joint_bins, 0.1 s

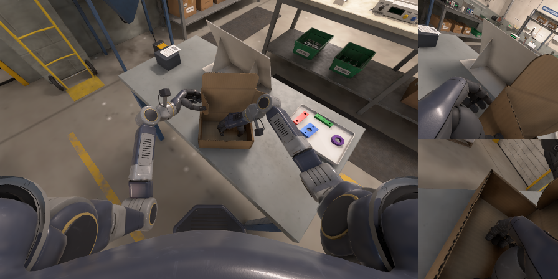R joints 37 39 -62 73 67 -76 -66, 491 -102 817, 0 0 -100, 12 99 0, 65, tips 15 6 124, 21 85 125, 4 86 124, -12 87 122, -28 89 109. L joints 2 14 -3 92 52 -54 23, 558 30 965, 13 -90 -41, -99 -14 0, 50, tips 15 -13 124, 21 -77 126, 4 -78 126, -13 -78 122, -28 -80 109. Torso joints 610. Base. Head 0 60. Camera 97 1 1454, 50 0 -87, 0 -100 0

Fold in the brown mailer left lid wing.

128 128 128 128 128 128 128 171 128 128 128 128 128 128 128 128 128 128 128 128 128 128 128 128 128 128 127 128 128 128 132 129 127 128 128 128 128 128 128 128 128 128 128 128 128 128 128 128 128 128 128 128
